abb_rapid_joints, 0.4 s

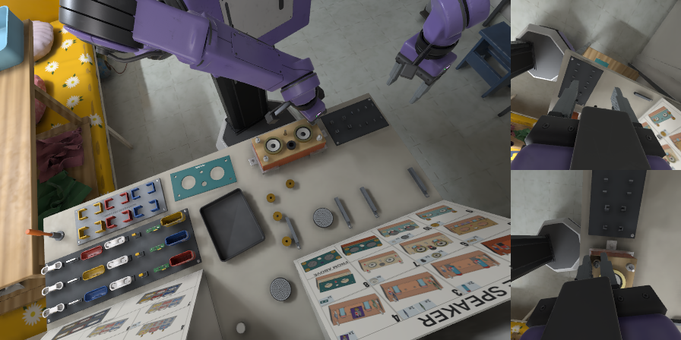R joints 138 15 43 124 -36 -34 -18, 363 -1 70, -2 31 -95, 100 4 0, 19. L joints 128 48 56 111 84 93 -62, 466 198 141, 0 0 -100, 100 5 0, 63. Torso joints 636. Base. Camera 643 -291 685, -36 11 -93, 54 83 -11
T_ROB_R: MoveAbsJ [138.2,15.0,43.2,123.8,-36.0,-34.2,-18.2], vmax, fine, tool0;
T_ROB_R: g_MoveTo 18.6;
T_ROB_L: MoveAbsJ [128.2,48.1,55.6,111.2,84.0,93.2,-62.0], vmax, fine, tool0;
T_ROB_L: g_MoveTo 63.0;
Set_torso [635.9];
Set_base [0.0,0.0,0.0];

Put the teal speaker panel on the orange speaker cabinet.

T_ROB_R: MoveAbsJ [145.9,22.4,43.7,126.8,-29.2,-42.9,-16.3], vmax, fine, tool0;
T_ROB_L: MoveAbsJ [128.2,48.0,55.6,111.2,84.0,93.2,-62.0], vmax, fine, tool0;
